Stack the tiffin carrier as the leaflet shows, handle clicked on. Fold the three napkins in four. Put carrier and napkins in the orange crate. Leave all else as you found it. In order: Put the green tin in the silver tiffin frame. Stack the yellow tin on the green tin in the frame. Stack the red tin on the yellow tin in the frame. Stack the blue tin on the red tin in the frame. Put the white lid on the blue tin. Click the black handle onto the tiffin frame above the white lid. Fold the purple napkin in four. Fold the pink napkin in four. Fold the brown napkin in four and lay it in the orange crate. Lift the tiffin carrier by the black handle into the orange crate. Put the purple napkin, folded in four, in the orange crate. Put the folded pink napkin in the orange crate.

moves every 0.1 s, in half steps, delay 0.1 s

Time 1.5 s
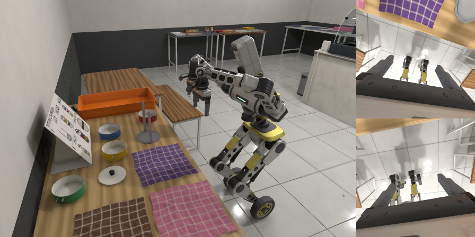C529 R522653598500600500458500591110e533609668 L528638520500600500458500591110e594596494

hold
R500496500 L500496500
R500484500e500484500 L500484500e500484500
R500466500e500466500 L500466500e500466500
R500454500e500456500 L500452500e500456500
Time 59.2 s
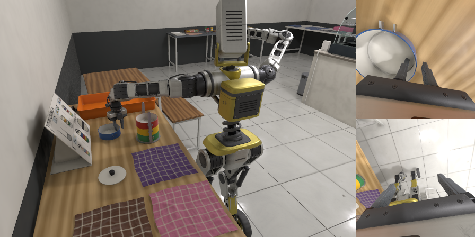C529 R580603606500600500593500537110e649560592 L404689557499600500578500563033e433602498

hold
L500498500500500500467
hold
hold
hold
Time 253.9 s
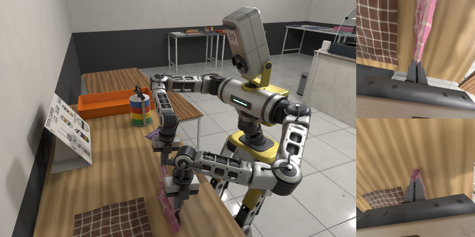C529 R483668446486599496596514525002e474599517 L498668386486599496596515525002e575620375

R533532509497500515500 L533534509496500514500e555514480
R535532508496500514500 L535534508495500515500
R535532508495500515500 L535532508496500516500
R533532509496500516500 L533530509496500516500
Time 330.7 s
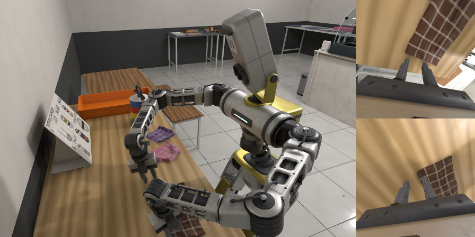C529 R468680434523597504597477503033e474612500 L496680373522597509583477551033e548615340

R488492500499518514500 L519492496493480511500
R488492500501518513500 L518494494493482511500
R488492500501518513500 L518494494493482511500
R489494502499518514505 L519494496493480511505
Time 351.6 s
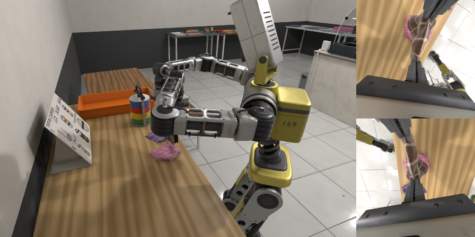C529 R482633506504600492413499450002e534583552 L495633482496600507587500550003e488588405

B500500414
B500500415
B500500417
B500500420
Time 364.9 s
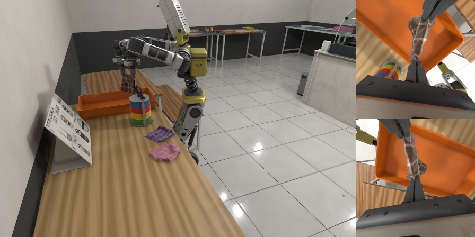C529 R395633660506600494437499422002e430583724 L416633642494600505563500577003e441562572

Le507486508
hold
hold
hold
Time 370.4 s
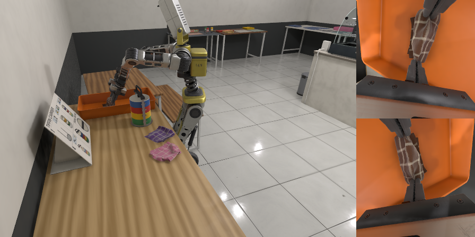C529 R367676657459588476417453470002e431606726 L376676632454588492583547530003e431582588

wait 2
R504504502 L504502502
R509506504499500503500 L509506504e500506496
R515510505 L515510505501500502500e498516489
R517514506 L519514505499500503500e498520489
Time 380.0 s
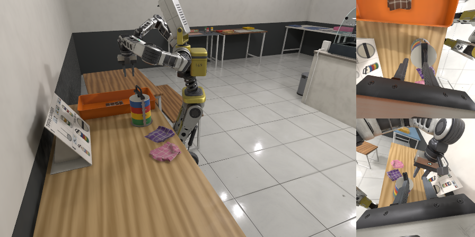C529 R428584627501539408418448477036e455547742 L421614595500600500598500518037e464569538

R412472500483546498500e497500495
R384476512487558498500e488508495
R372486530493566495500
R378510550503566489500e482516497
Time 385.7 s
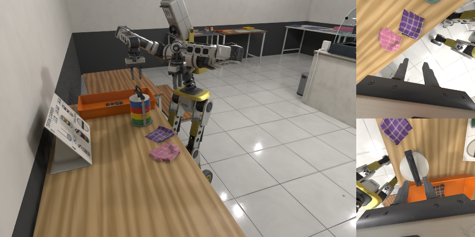C529 R433617588500600500408500461036e404559654 L497614543500600500551499586037e568569539

R504546502500490500500
R504552502500490500500
R502556503
R501556502e495518491
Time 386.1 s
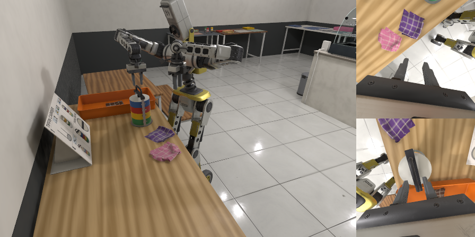C529 R434628589500600500411500455036e402563653 L497614543500600500551500586037e568569539

R500548500e498514492
R502540499e498514492
R500530500e497512495
R500520500
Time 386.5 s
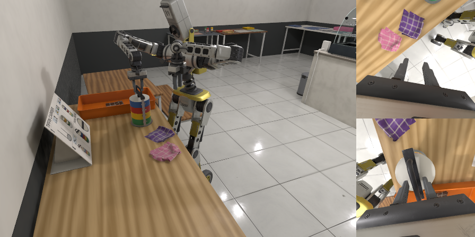C529 R434638589500600500410500455036e401567652 L497614543500600500551499586037e568569539

R500510500
hold
hold
hold
R500500500500500500464
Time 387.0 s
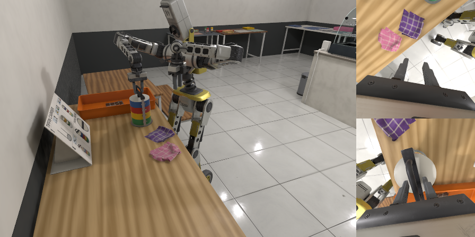C529 R434640589500600500410500455036e401568651 L497614543500600500551500586037e568569539

hold
hold
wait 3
R500494500
R500486500
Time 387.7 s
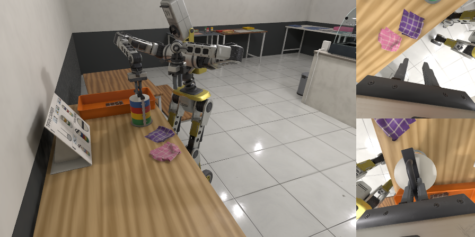C529 R434640589500600500411500455011e401568651 L497614543500600500551500586037e568569539

R500474500
R499462498
R501458497
R502452499
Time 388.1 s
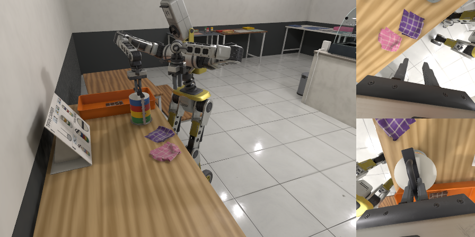C529 R434636589500600500411500455011e401567652 L497614543500600500551499586037e568569539

R501460502
R500470500
R500484500
hold
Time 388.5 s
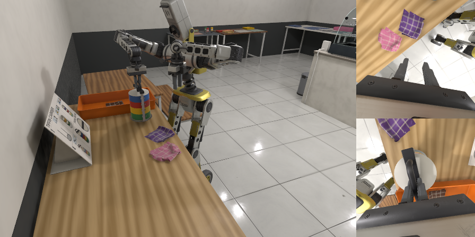C529 R434630589500600500410500455011e401564653 L497614543500600500551499586037e568569539

hold
R501486502
R499478503
R497468502
R496462500e505484509
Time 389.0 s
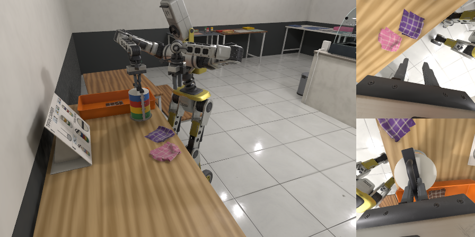C529 R434628589500600500411500455011e401564653 L497614543500600500551499586037e568569539

R494452501e506480510
R491446505e505480513
R483440510e503480521
R471442514e500484528
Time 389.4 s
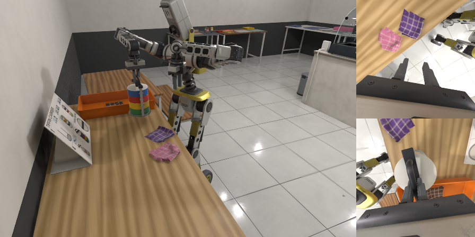C529 R433620590500600500411500455011e402560655 L497614543500600500551499586037e568569539

R456454521e493492536
R446472527500502500500e488502539
R441486530500504500500e486508543
R439490531e485514541
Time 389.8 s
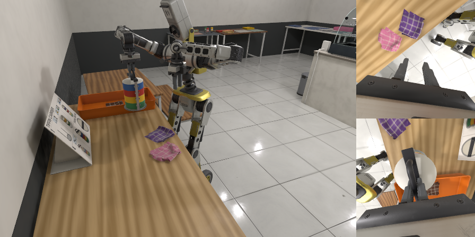C529 R424612594500600500410500456011e401559662 L497614543500600500551499586037e568569539

R440492528498502501500e487512542
R441494530500502500500e490512538
R441492530500504500500e491512536
R439492531e492512535
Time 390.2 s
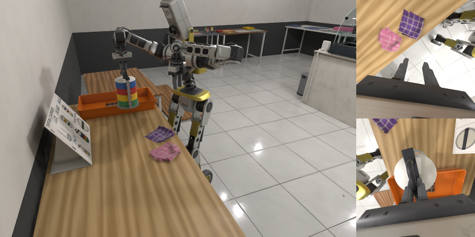C529 R411612600500600499410500457011e398562671 L497614543500600500551499586037e568569539

R439494531e494510534
R441492530500502500500e495512531
R443492529500504500500e495512528
R441492530e496510525
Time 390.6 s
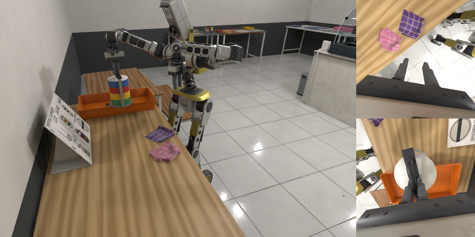C529 R397612606501600500409500459011e396565678 L497614543500600500551499586037e568569539

R440492528e499506522
R441492530500502500500
R441492530
R441492530499504503500
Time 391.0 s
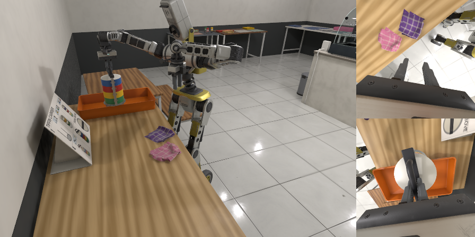C529 R384612612501600500408501460011e395568683 L497614543500600500551499586037e568569539

R441492530
R441492530500502500500
R441492530500502500500
R442492527500502500500e501500502
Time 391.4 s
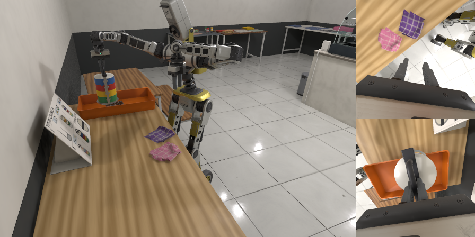C529 R373612618500600499408500462011e395570686 L497614543500600500551499586037e568569539

R441492530500504500500e502496499
R443490529e500502496
R443490529e499500491
R440492528501502502500e499502487
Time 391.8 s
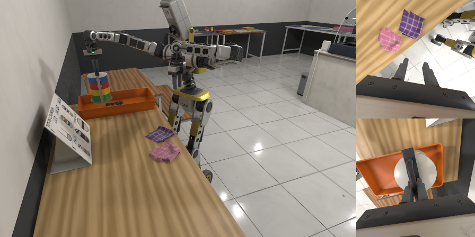C529 R358612625501600500407501464011e394571686 L497614543500600500551499586037e568569539

R440492528e501498481
R443494529498504501500e498502480
R451496526e498502480
R461504520e498504480
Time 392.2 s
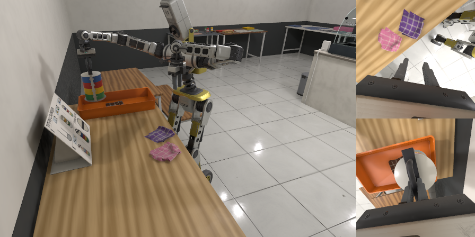C529 R345612630501600500406500465011e394572682 L497614543500600500551499586037e568569539

R477514511e497508488
R493520504e498508501
R503518501e497508506
R503510501e500504504
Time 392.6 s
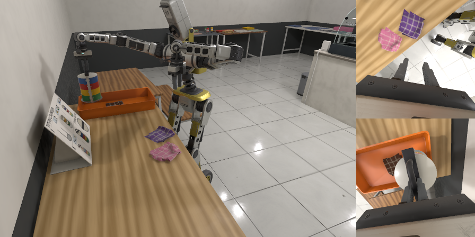C529 R339617633500600499406500466011e393574680 L497614543500600500551499586037e568569539

R502500499
hold
hold
hold
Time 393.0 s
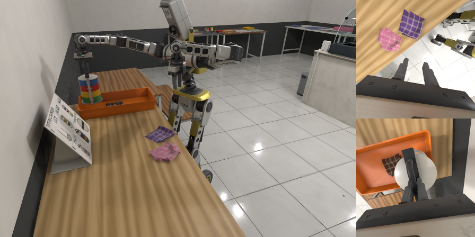C529 R339619633500600499406500466011e393575680 L497614543500600500551499586037e568569539

hold
hold
R503490501
R505488501
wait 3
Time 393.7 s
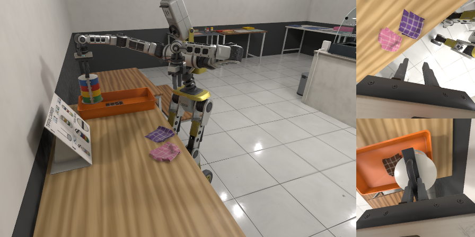C529 R339619633500600499406500466011e393574681 L497614543500600500551499586037e568569539

R503500501
R504512500
R505524501
R503530501502500499500
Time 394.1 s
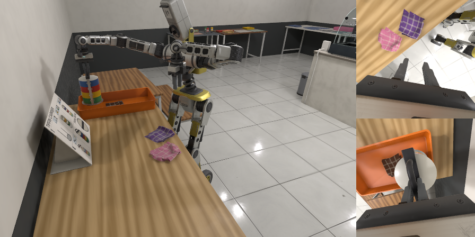C529 R339622633500600499406500466011e393575682 L497614543500600500551499586037e568569539

R503534501
R503536501
R503534501
R502528499
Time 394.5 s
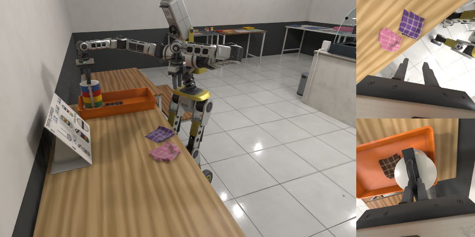C529 R340630633500600500406500466011e392579683 L497614543500600500551499586037e568569539

R502518499
R503512501
R503506501
R503502501
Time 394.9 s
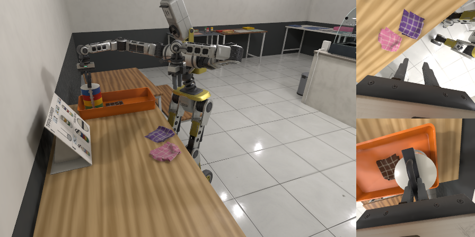C529 R339637633501600500406500466011e392582684 L497614543500600500551499586037e568569539

R502498499
R502496499
R502494499
R502494499e504494502
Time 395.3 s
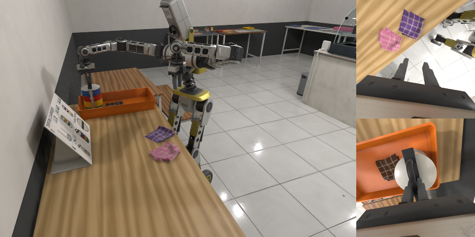C529 R340638633501600500406501466011e391582684 L497614543500600500551499586037e568569539

R502496499e503492501
hold
hold
hold
R502500499
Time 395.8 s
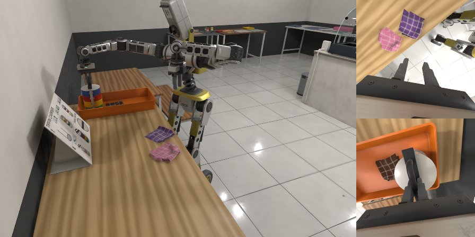C529 R340638633500600500406500466011e392581684 L497614543500600500551500586037e568569539

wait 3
R500504500500500500510
R500502500500500500522
hold
R502500499
hold
hold
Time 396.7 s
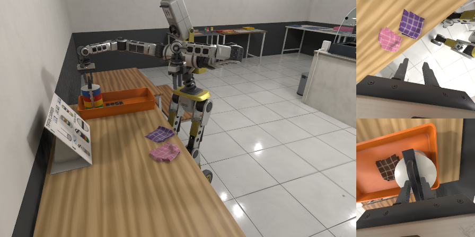C529 R340638633500600499406500466033e392582684 L497614543500600500551499586037e568569539

hold
R499500503500500500507
R499484503
R500464500
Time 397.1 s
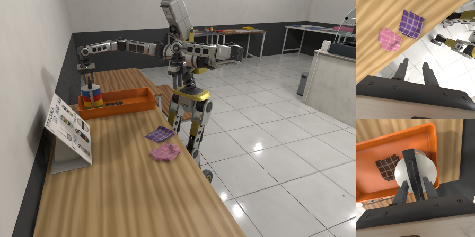C529 R340638633500600500406500466040e392582684 L497614543500600500551499586037e568569539

R500444500
R503432498
R519428493
R534432487
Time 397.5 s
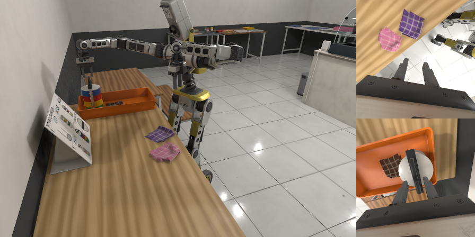C529 R340626633500600499406500466040e392578683 L497614543500600500551499586037e568569539

R526458489
R510486497e503488501
hold
hold
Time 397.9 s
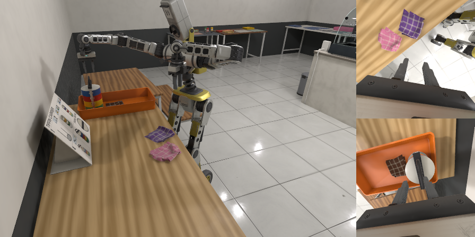C529 R345618632500600500406500466040e393574684 L497614543500600500551500586037e568569539

R513502495 L500506500
R526502489500498500500 L500512500
R541504483500494500500 L500520500500502500500
R555504480500492500500 L499526498
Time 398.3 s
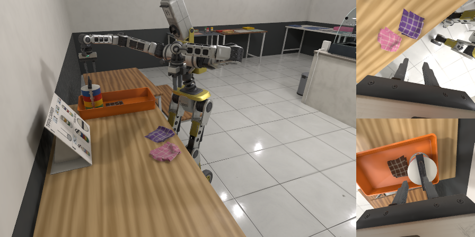C529 R348619630500600500406500465040e393574686 L497616543500600500551499586037e568569539

R572506472500490500500 L499532498
R583506468500490500500e505496516 L501538497500502500500
R589508467500490500500e504494511 L501542497
R589506467499490498500e502494503 L499542498500502500503
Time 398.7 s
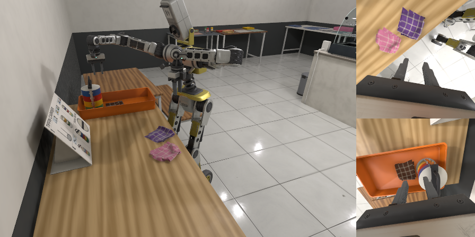C529 R364620624500600500409500458040e394574690 L497623543500600500553499585037e568572538

R588508465499488498500e501494497 L497542499500502500500
R588508465499488498500 L500542500500504500500
R587512463500488500500 L502542499
R587516463500488500503 L499540498
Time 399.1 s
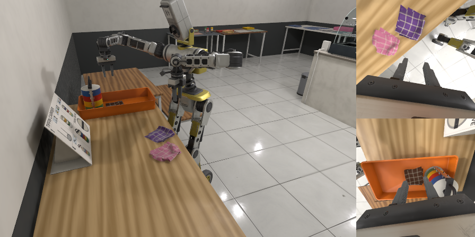C529 R383622617500600499413499451040e394573689 L497632543501600500554499584040e568575537

R584524461499488498500 L499540498500502500500
R580530458498490497500e500492463 L497542499
R576536456496490498500e500492456 L499542498500504500500e496510498
R573540455496490498500e500498452 L497542499e495508496
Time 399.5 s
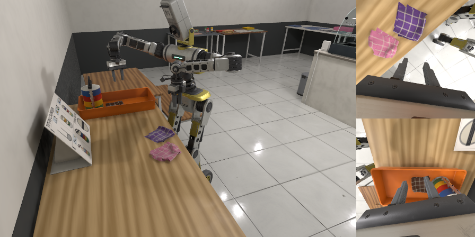C529 R401628609500600499417500444043e394572683 L496641542501600501555499583040e568579536

R571546454496490498500e498506445 L496540500
R568548454495490499500e502504443 L495542503500502500500
R567550452495490499500 L495540503500504504500
R567548452496490498500 L493540504501504506500
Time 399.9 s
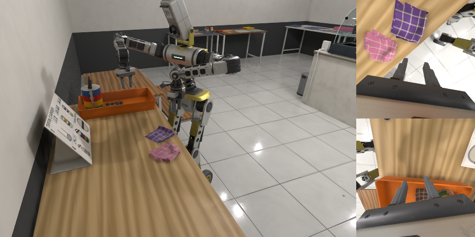C529 R416637599501600496422499438043e394572671 L495650543501600501557499582040e566581535

R568548454496490498500 L491540505501502506500
R567548452495490499500 L489540504501502506500
R568550454495490499500 L490540506501504506500
R568550454495490499500e522516430 L490540506502504508500
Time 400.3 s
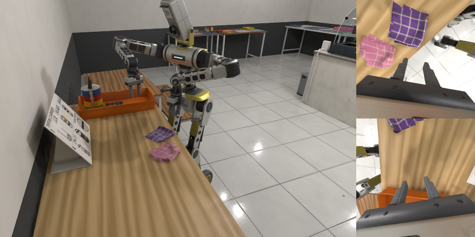C529 R431648589503600493426498432043e396575657 L493659543496600502559501581040e565585534

R565550453495490499500e526518429 L488540507502502508500
R565548453496490498500e531524429 L488540507501502506500
R568550454496490498500 L488538507501504506500
R568550454495490499500 L488538507501504506500
